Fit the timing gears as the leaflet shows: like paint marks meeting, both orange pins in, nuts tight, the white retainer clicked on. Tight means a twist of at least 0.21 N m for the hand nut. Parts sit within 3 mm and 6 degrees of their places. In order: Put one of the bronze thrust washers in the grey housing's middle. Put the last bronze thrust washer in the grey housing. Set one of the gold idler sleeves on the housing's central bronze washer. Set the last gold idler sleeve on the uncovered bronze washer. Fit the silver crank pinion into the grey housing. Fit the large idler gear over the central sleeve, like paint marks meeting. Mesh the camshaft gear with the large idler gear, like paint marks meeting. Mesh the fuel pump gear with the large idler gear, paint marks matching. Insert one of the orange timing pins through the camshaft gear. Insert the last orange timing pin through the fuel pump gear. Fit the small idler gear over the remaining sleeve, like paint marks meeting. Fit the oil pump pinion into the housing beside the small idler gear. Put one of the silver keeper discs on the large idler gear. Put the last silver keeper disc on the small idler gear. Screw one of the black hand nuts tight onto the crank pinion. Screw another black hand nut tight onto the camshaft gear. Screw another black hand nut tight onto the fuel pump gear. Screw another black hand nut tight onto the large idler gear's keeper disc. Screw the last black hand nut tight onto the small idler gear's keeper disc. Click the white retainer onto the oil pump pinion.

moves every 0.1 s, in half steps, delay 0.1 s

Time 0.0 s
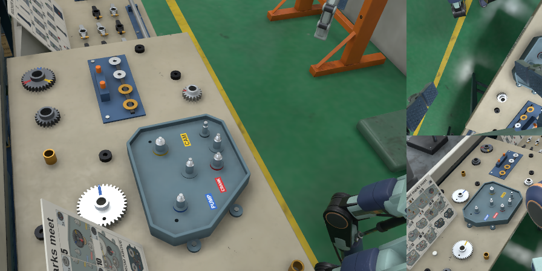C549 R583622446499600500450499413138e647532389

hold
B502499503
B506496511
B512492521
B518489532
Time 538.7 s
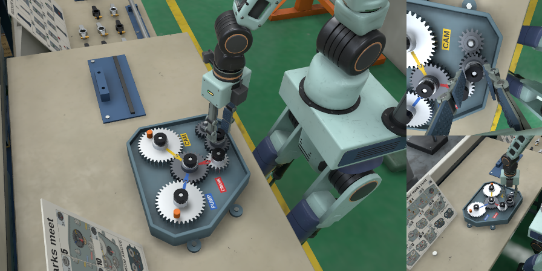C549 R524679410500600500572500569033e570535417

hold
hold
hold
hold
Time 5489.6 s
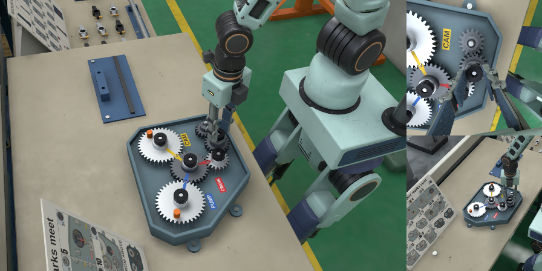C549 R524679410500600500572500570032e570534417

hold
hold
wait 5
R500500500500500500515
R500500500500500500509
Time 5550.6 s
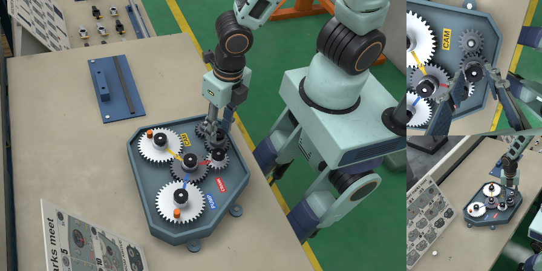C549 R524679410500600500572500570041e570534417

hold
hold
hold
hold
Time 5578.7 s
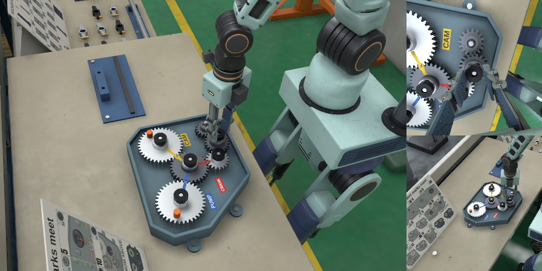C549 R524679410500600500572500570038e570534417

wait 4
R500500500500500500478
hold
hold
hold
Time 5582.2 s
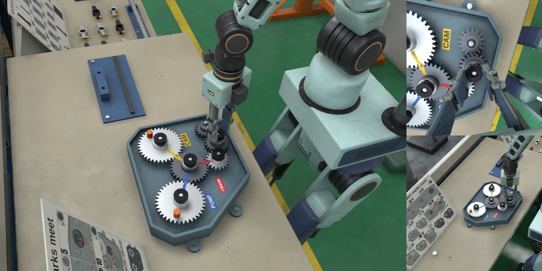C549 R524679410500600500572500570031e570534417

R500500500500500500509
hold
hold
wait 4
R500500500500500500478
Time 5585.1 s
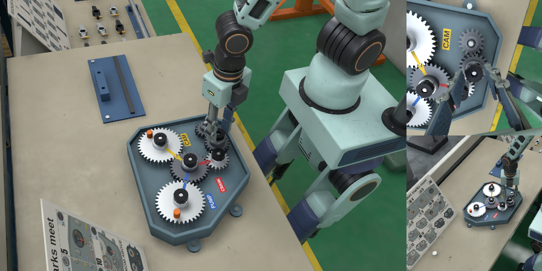C549 R524679410500600500572500570040e570534417

hold
hold
hold
hold
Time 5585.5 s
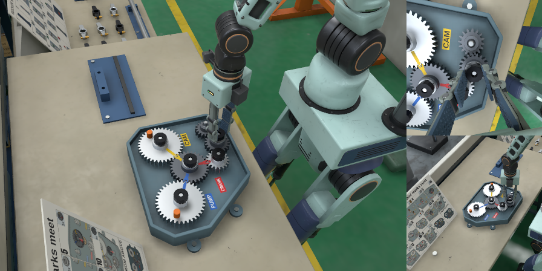C549 R524679410500600500572500570031e570534417

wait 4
R500500500500500500514
R500500500500500500509
hold
hold
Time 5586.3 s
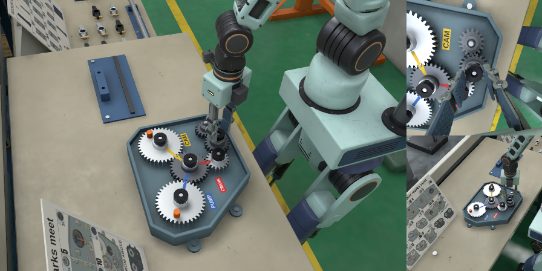C549 R524679410500600500572500570040e570534417

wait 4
R500500500500500500478
hold
hold
hold
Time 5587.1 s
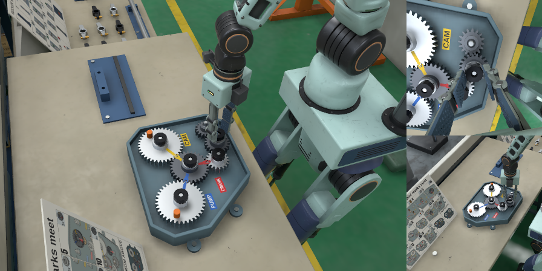C549 R524679410500600500572500570032e570534417

hold
hold
hold
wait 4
R500500500500500500514
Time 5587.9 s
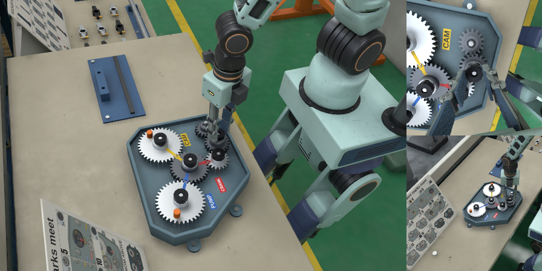C549 R524679410500600500572500570031e570534417

R500500500500500500509
hold
hold
hold
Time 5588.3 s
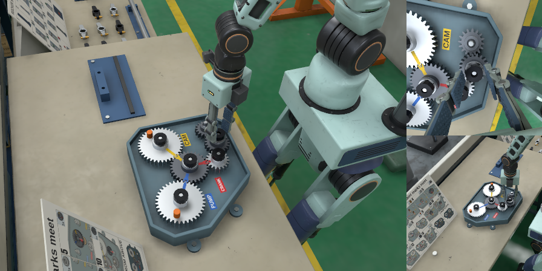C549 R524679410500600500572500570041e570534417

hold
hold
hold
R500500500500500500478
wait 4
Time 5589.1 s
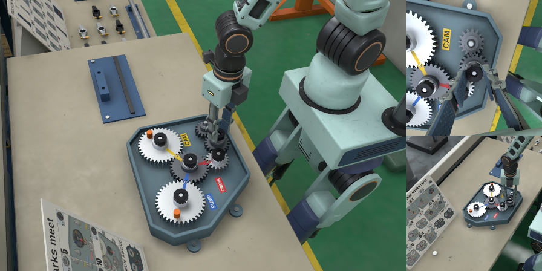C549 R524679410500600500572500570032e570534417

hold
hold
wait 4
R500500500500500500514
R500500500500500500509
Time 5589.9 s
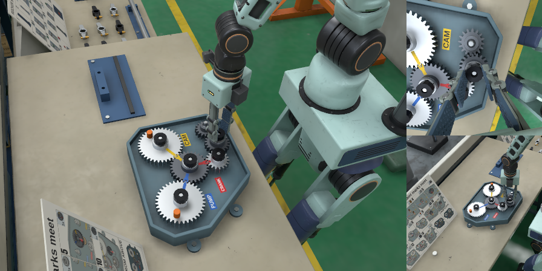C549 R524679410500600500572500570031e570534417

hold
hold
hold
hold
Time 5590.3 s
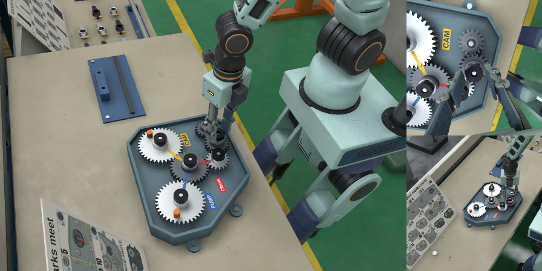C549 R524679410500600500572500570040e570534417

hold
hold
R500500500500500500478
hold
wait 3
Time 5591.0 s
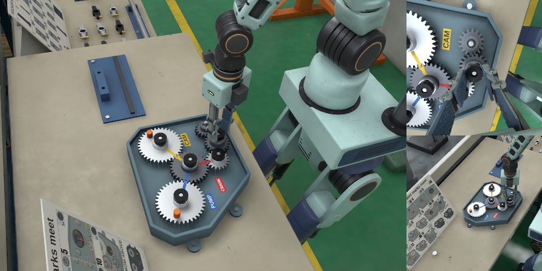C549 R524679410500600500572500570032e570534417

hold
hold
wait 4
R500500500500500500515
R500500500500500500509
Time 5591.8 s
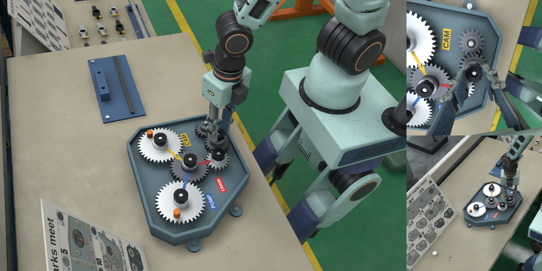C549 R524679410500600500572500570031e570534417

hold
hold
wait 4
R500500500500500500478
hold
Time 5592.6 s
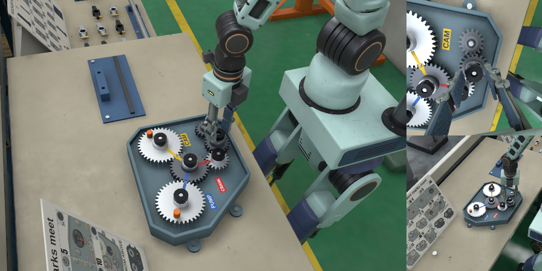C549 R524679410500600500572500570041e570534417

hold
hold
hold
hold
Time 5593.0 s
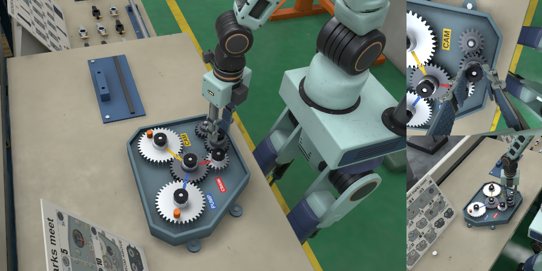C549 R524679410500600500572500570032e570534417

hold
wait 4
R500500500500500500514
R500500500500500500509
hold
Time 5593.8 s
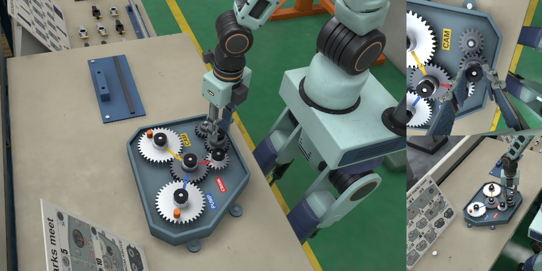C549 R524679410500600500572500570035e570534417

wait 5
R500500500500500500478
hold
hold
hold
hold
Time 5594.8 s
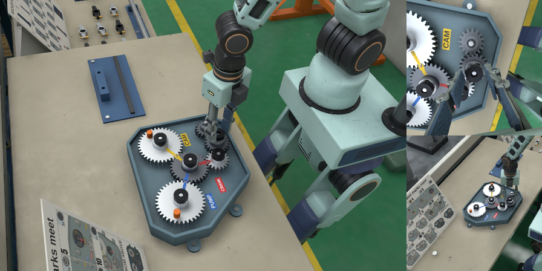C549 R524679410500600500572500570039e570534417

hold
hold
hold
hold
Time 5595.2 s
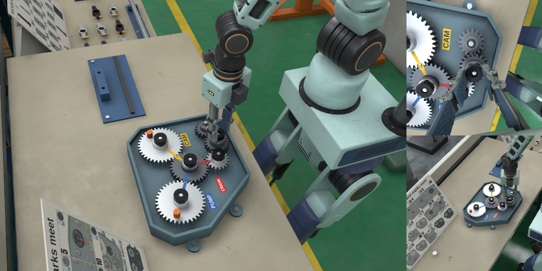C549 R524679410500600500572500570031e570534417

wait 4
R500500500500500500514
R500500500500500500509
hold
hold
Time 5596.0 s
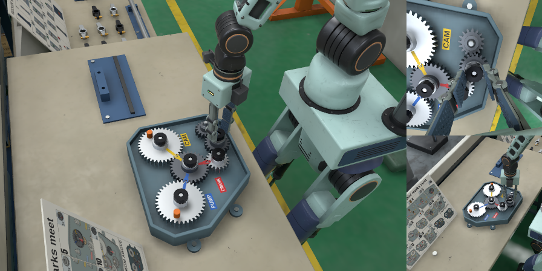C549 R524679410500600500572500570039e570534417

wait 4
R500500500500500500478
hold
hold
hold
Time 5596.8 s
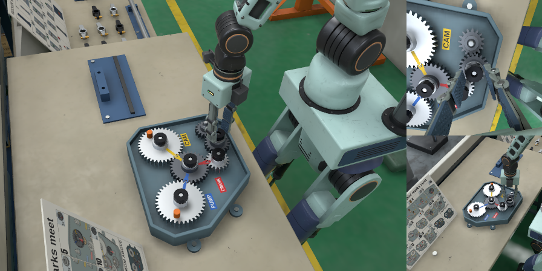C549 R524679410500600500572500570034e570534417

hold
hold
hold
hold
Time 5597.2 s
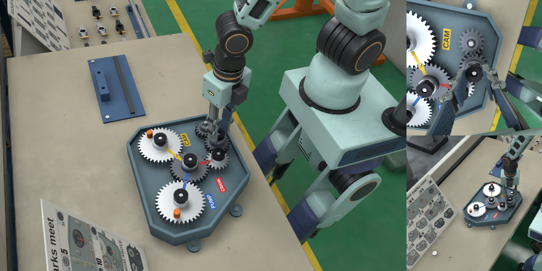C549 R524679410500600500572500570031e570534417

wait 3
R500500500500500500515
R500500500500500500509
hold
hold
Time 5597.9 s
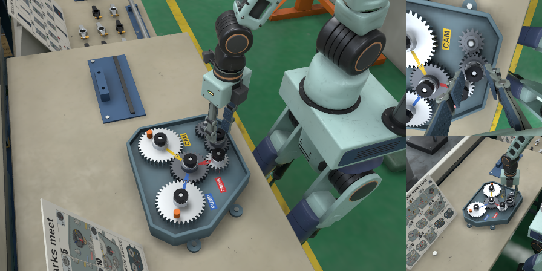C549 R524679410500600500572500570040e570534417

hold
hold
hold
hold
R500500500500500500478
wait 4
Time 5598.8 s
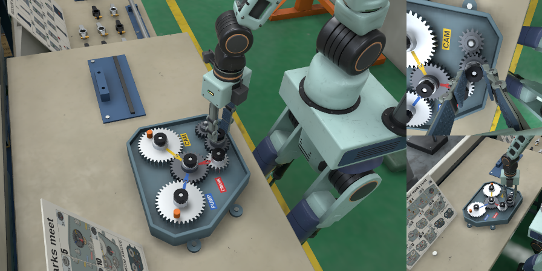C549 R524679410500600500572500570032e570534417

hold
hold
hold
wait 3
R500500500500500500515
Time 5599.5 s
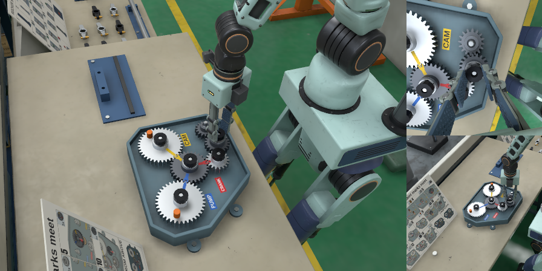C549 R524679410500600500572500570031e570534417

R500500500500500500509
hold
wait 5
R500500500500500500478
hold
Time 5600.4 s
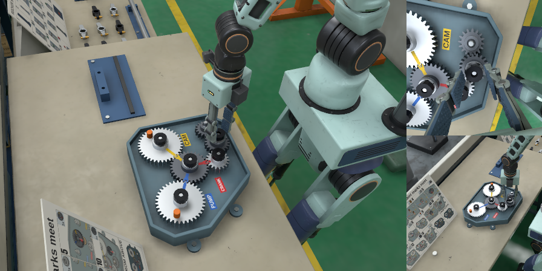C549 R524679410500600500572500570041e570534417

hold
hold
hold
hold
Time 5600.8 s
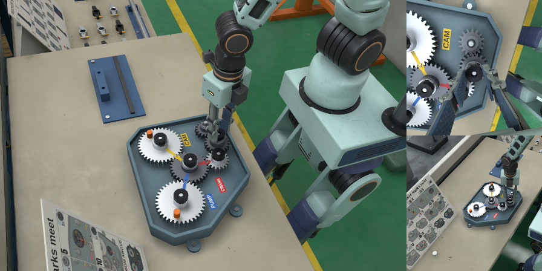C549 R524679410500600500572500570032e570534417

hold
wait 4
R500500500500500500515
R500500500500500500509
hold
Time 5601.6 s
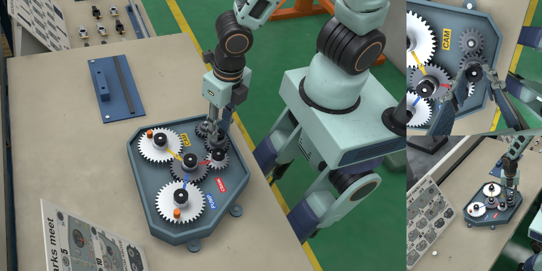C549 R524679410500600500572500570032e570534417

hold
hold
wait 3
R500500500500500500478
hold
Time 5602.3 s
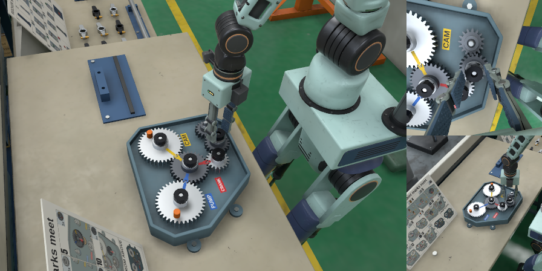C549 R524679410500600500572500570041e570534417

hold
hold
hold
hold
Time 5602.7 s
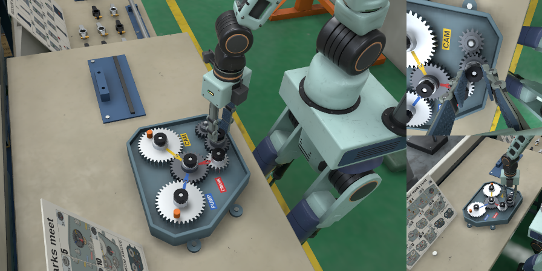C549 R524679410500600500572500570032e570534417

hold
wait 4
R500500500500500500515
R500500500500500500509
hold
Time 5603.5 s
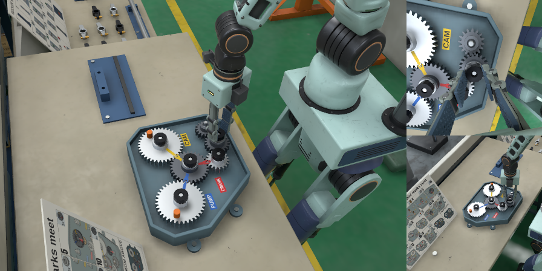C549 R524679410500600500572500570035e570534417

hold
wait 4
R500500500500500500478
hold
hold
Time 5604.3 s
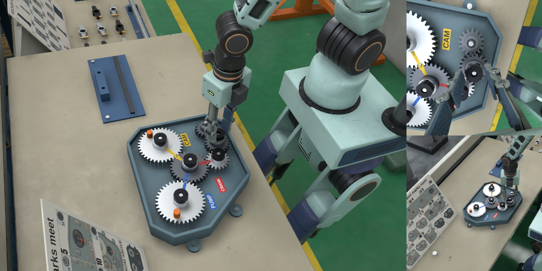C549 R524679410500600500572500570038e570534417

hold
hold
hold
hold
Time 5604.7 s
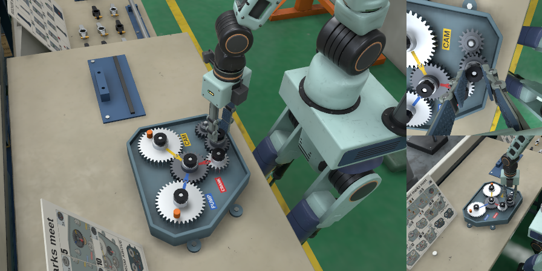C549 R524679410500600500572500570031e570534417

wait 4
R500500500500500500515
R500500500500500500509
hold
hold
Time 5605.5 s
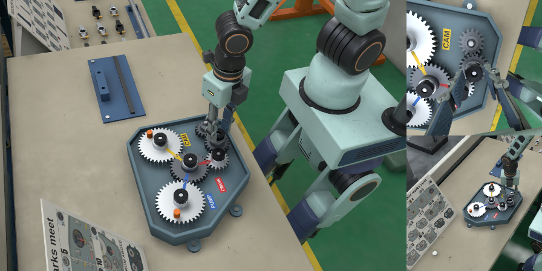C549 R524679410500600500572500570041e570534417

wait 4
R500500500500500500478
hold
hold
hold
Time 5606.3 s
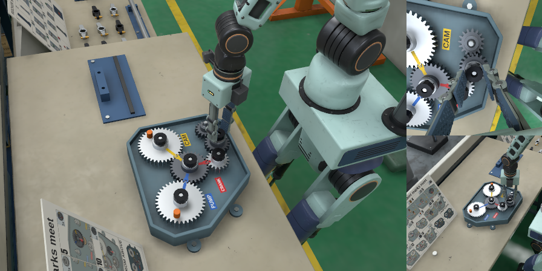C549 R524679410500600500572500570032e570534417

hold
hold
hold
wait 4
R500500500500500500515
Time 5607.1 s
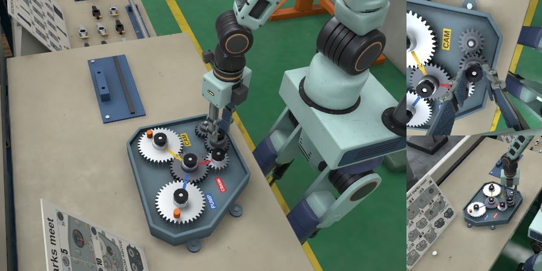C549 R524679410500600500572500570031e570534417

R500500500500500500509
hold
hold
hold
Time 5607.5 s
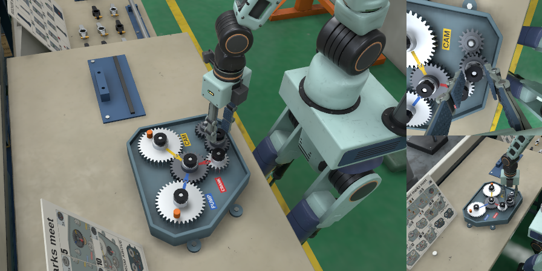C549 R524679410500600500572500570041e570534417

hold
hold
hold
R500500500500500500478
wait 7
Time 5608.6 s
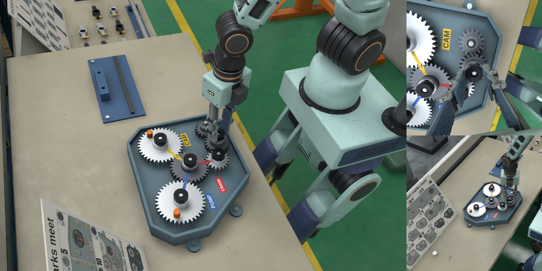C549 R524679410500600500572500570032e570534417

hold
hold
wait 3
R500500500500500500514
R500500500500500500509
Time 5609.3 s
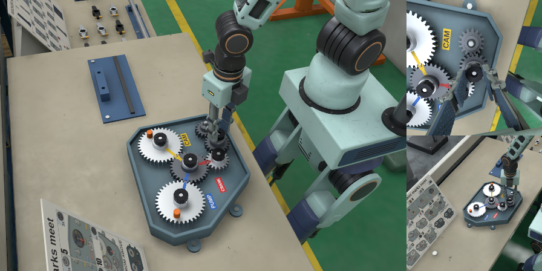C549 R524679410500600500572500570031e570534417

hold
hold
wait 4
R500500500500500500478
hold
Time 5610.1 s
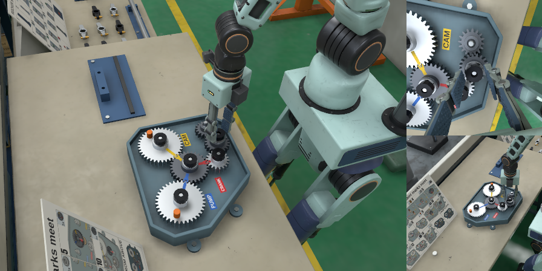C549 R524679410500600500572500570041e570534417

hold
hold
hold
hold
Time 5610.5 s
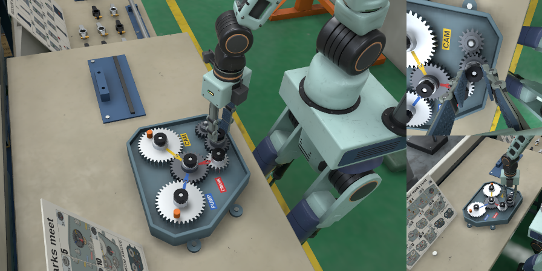C549 R524679410500600500572500570032e570534417

hold
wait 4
R500500500500500500514
R500500500500500500509
hold
